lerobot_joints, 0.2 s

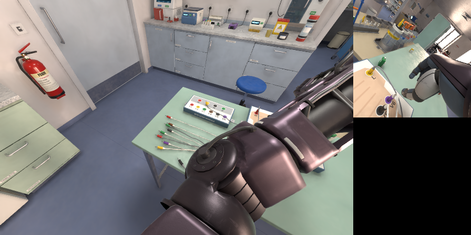R joints 45 133 -119 82 78 -57 126, -212 -662 1012, -27 -8 -96, -92 -27 28, 14, tips 13 20 104, 13 58 105, 5 37 62, -8 34 56, -18 33 50. Torso joints 691. Base. Head -56 48. Camera 92 -70 1411, 37 -56 -74, -83 -55 0
{"j1.pos": 45.3, "j2.pos": 132.7, "j3.pos": -118.7, "j4.pos": 81.5, "j5.pos": 77.8, "j6.pos": -56.9, "j7.pos": 125.8, "grip.pos": 18, "thumb_x.pos": 12.7, "thumb_y.pos": 20.2, "thumb_z.pos": 104.3, "index_x.pos": 13.0, "index_y.pos": 57.9, "index_z.pos": 105.0, "middle_x.pos": 5.3, "middle_y.pos": 36.6, "middle_z.pos": 62.0, "ring_x.pos": -8.2, "ring_y.pos": 34.0, "ring_z.pos": 55.6, "little_x.pos": -17.8, "little_y.pos": 32.8, "little_z.pos": 50.2, "t1.pos": 691.2, "forward.pos": 0.0, "left.pos": 0.0, "turn_left.pos": 0.0, "pan.pos": -56.5, "tilt.pos": 47.6}

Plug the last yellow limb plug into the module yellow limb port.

{"j1.pos": 53.1, "j2.pos": 129.0, "j3.pos": -124.3, "j4.pos": 66.2, "j5.pos": 83.8, "j6.pos": -55.6, "j7.pos": 114.7, "grip.pos": 18, "thumb_x.pos": 12.8, "thumb_y.pos": 19.9, "thumb_z.pos": 104.3, "index_x.pos": 12.9, "index_y.pos": 58.1, "index_z.pos": 105.0, "middle_x.pos": 5.2, "middle_y.pos": 35.9, "middle_z.pos": 61.8, "ring_x.pos": -8.3, "ring_y.pos": 34.3, "ring_z.pos": 55.1, "little_x.pos": -17.4, "little_y.pos": 33.3, "little_z.pos": 49.7, "t1.pos": 691.2, "forward.pos": 0.0, "left.pos": 0.1, "turn_left.pos": 0.0, "pan.pos": -56.4, "tilt.pos": 47.6}
